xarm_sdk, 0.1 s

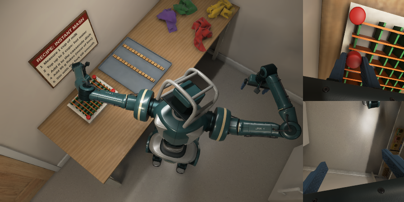R 313 -365 1160, 0 0 -100, 0 100 0, 110. L 220 717 897, 0 0 -100, -36 -93 0, 29. Base. Camera -414 -3 2379, 38 14 -91, 27 -96 -3
right.set_servo_cartesian([313.2, -364.6, 1160.4, 180.0, 0.0, 180.0])
right.set_gripper_position(850)
left.set_servo_cartesian([219.6, 716.6, 896.8, 179.8, 0.2, -21.2])
left.set_gripper_position(222)
base.move(0.0, 0.0, 0.0)

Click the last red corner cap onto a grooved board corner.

right.set_servo_cartesian([313.2, -364.4, 1160.8, 180.0, 0.0, 180.0])
left.set_servo_cartesian([170.7, 734.7, 897.8, 179.8, 0.2, -21.7])
left.set_gripper_position(0)
